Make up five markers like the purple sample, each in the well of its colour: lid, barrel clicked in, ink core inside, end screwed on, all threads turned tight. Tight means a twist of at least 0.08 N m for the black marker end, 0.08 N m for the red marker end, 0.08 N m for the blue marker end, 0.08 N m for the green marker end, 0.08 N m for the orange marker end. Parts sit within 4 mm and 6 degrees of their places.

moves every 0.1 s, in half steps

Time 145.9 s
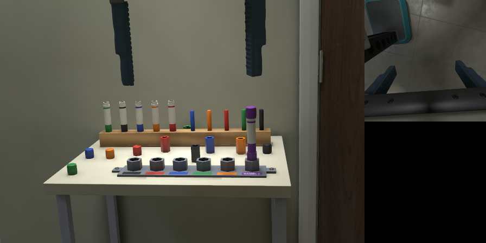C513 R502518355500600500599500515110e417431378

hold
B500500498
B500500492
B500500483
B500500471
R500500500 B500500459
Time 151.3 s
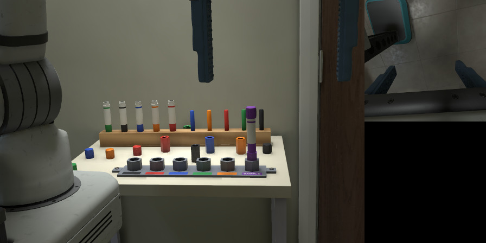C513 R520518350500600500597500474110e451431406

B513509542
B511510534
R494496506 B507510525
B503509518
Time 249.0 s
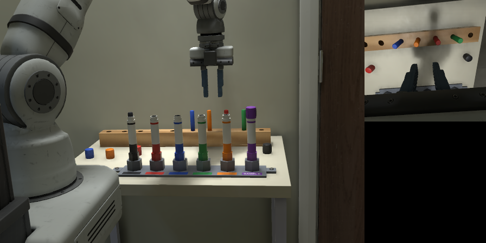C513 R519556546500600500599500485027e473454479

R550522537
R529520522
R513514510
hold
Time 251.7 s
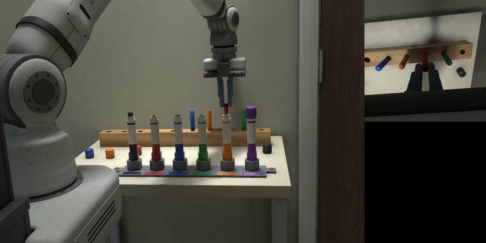C513 R527562551500600500599500485011e479462485

R490424489
R473424472
R454430453
R440436437
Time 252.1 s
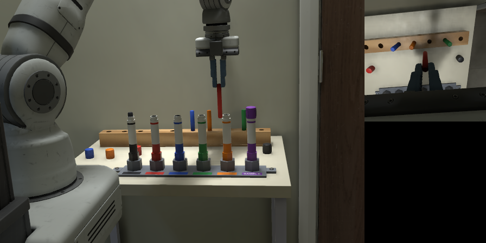C513 R522549546501600500599499485011e473453478

R432444431
R430450427
R428456426
R428458426
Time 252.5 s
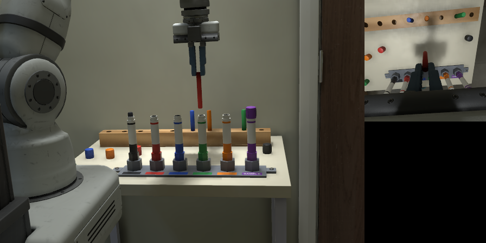C513 R506538530501600500599499484011e461440464

R426462425
R425466424
R425470424
R428474426
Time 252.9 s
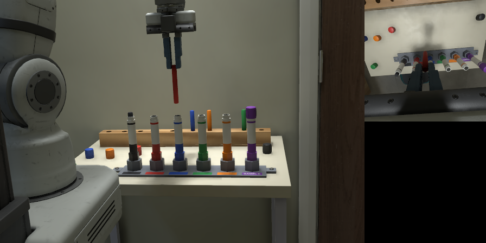C513 R491532515501600500599499484011e449432447

R435482434
R444490445
R461500460
R477508477
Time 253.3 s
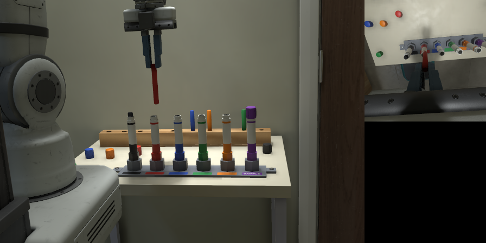C513 R481531504501600500599499484011e440429435

R490510489
hold
hold
hold
R499508495
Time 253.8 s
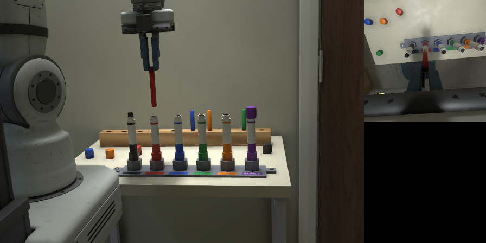C513 R481532504500600500599500485011e439429434

R497516489
R498520487
R500518493
R499518497
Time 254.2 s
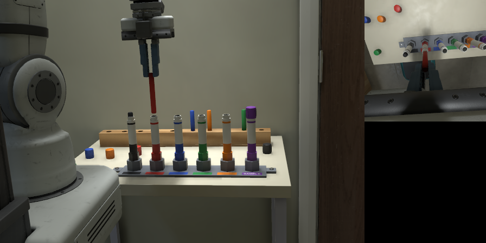C513 R480536502500600500599500485011e440429434

R500520500
R500530500
R501542498
R499558497
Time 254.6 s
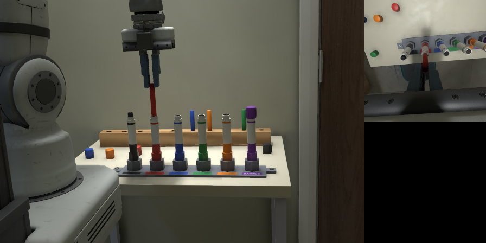C513 R480542502500600500599500485011e441429437

R499570497
R498568499
R500556500
R500538500
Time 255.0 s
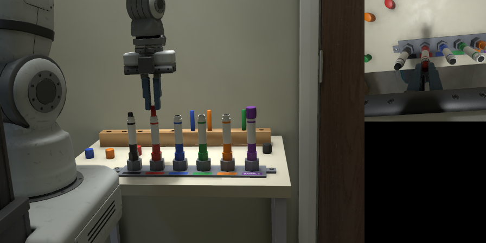C513 R480555502500600500599500485011e446431445

R500524500
R500512500
R500506500
hold
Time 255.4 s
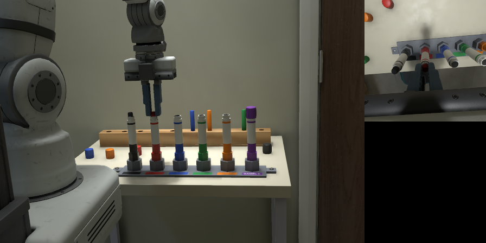C513 R480558502500600500599500485011e448432447

hold
hold
R500500500500500500510
hold
hold
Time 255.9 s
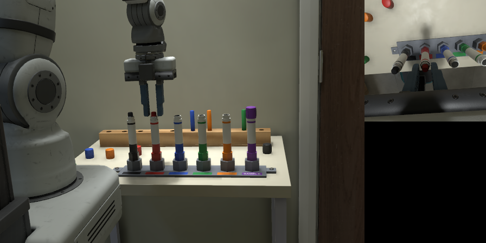C513 R480558502500600500599500485021e448432447

hold
R500492500
R500478500
R505470515500500500506
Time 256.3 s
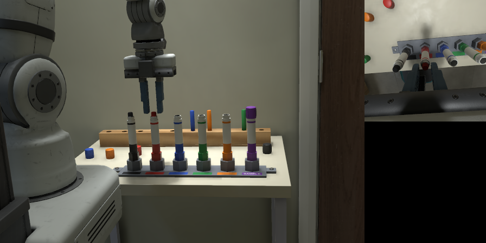C513 R480555502500600500599500485021e447431446

R517470538
R529480567
R539490589
R542498600
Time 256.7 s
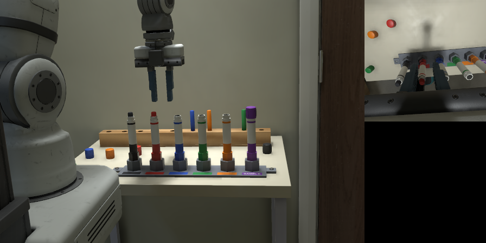C513 R486551516500600500599500485027e450433452

R544504604
R545510603
R544514602
R542518600
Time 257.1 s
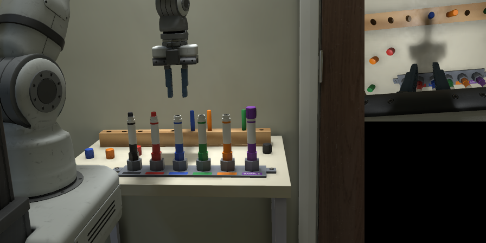C513 R494553534500600499599500484027e458441468

R541520598
R537524586
R531526568
R520524547
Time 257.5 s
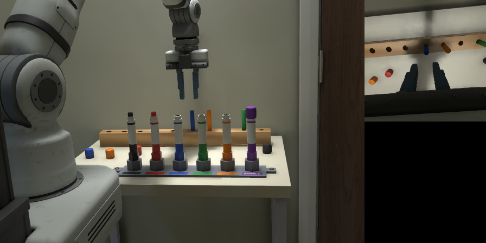C513 R502558553500600499599500485027e464451482

R512520526
R505514510
hold
R500502500
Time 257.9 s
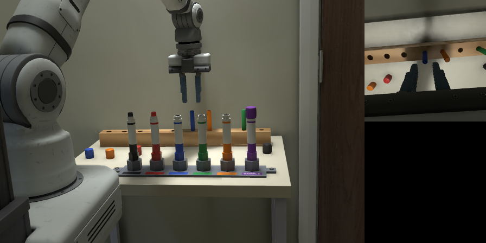C513 R503561555500600500599500485027e466455485

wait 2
R500514500
R500528500
R500538500
R500534500
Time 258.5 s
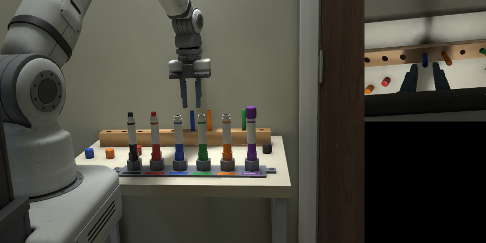C513 R503565555500600500599500485027e467456487

R499524497
R499512497
R500504500
hold
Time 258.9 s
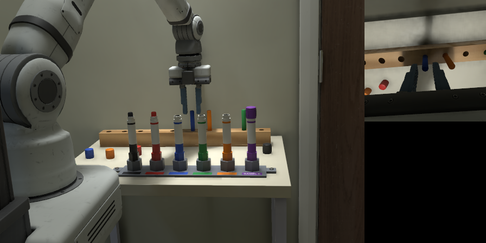C513 R503569555500600500599500485027e468458488

R500500500500500500482
R500498500
hold
hold
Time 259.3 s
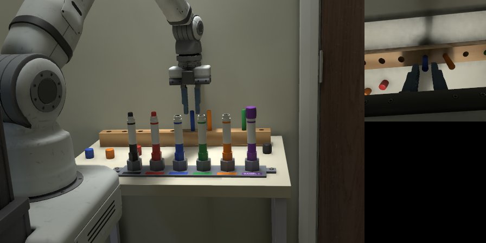C513 R503569555500600500599500485021e468458488

hold
hold
R500498500
R500484500500500500497
